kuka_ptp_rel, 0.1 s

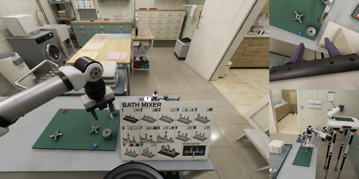R joints -97 108 69 132 63 92 -73, 532 137 1075, 1 0 -100, 55 -83 1, 60. Torso joints 663. Base. Camera 254 0 1462, 75 0 -66, 0 -100 0

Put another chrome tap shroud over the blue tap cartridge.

PTP_REL {A1 -0.63, A2 -1.37, A3 3.48, A4 1.84, A5 3.58, A6 -1.95, A7 -0.50}
